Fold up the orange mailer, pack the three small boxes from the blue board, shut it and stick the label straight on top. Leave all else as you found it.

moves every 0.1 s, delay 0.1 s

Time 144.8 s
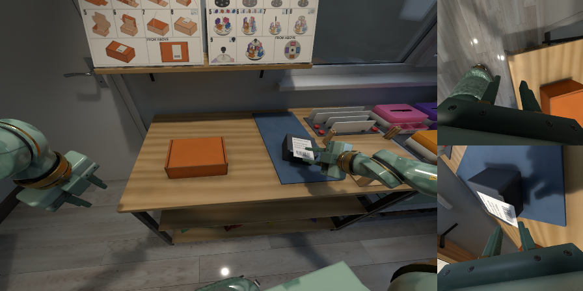C547 R581606338470561573479571432032e634544242 L416593295497599514537489592040e365530240 E486546

R504511505501500499500e499507504
R504513505e499507505
R503507505e499505504
R503500504e500502501
R502492504
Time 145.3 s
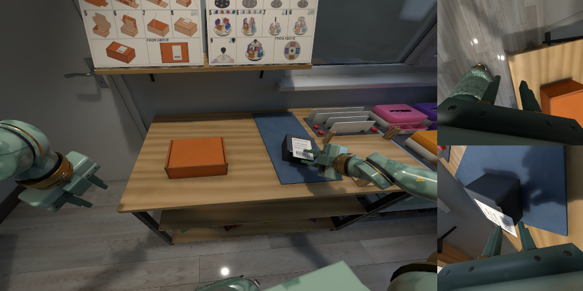C547 R583611341471561573480571433032e634549244 L416594295497599513537489592040e365531240 E486546

R501488503
R500490501
R500495501
hold
R500499500501500500468
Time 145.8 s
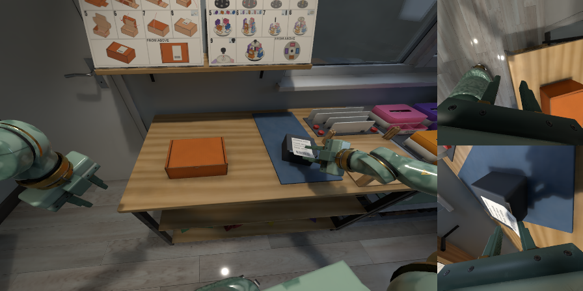C547 R584608342471561573480571433032e634548244 L416594295497599514537489592040e365531240 E486546

hold
hold
hold
hold
hold
hold
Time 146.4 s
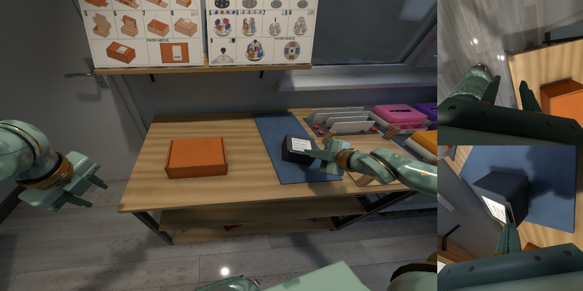C547 R584608343471560574479572433000e634548243 L416594295497599514537489592040e365531240 E486546

hold
hold
R500493501499500500500
R501483505
R502476508
R503475509
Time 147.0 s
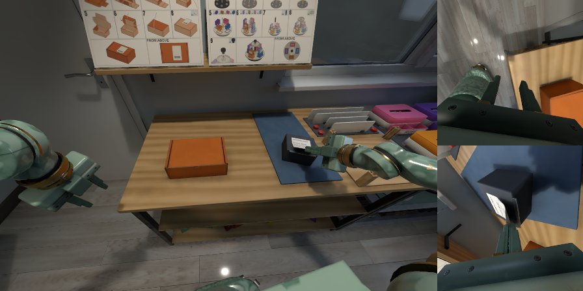C547 R584603344471561574479571433000e634547244 L416594295497599514537489592040e365531240 E486546

R503475510
R502475511
R502475510
R503475510
R503481507
